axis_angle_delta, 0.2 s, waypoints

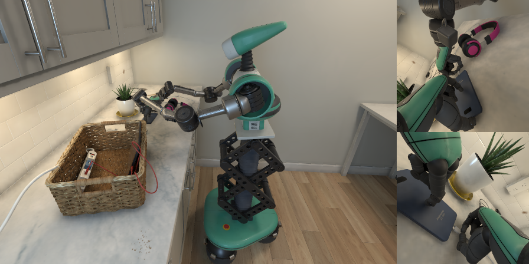R 592 -218 914, 8 -21 -97, 99 -8 10, 0, tips 17 38 107, 20 51 108, 6 45 64, -10 43 57, -22 41 51. L 595 -68 933, 15 -10 -98, 4 99 -10, 44, tips 17 -6 124, 15 -87 126, 6 -44 74, -10 -40 67, -21 -39 59. Base. Camera 211 1142 1494, 5 -88 -47, -100 -6 1

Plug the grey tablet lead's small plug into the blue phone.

right position: 0.2 0.5 -0.1; rotation: 0.34 0.77 0.53 0.2; thumb: 0.1 1.2 -0.7; index: 0.2 -1.1 -0.7; middle: 0.0 0.0 0.0; ring: 0.0 -0.1 0.1; little: 0.1 0.0 0.1
left position: 0.0 0.0 -1.3; rotation: 0.95 0.32 0.01 1.5; gripper: 2.9; thumb: 0.1 -0.3 0.0; index: 0.2 0.8 0.0; middle: 0.0 0.0 0.0; ring: 0.0 0.0 0.0; little: 0.0 0.0 -0.1
base: 0.0 0.0 0.0
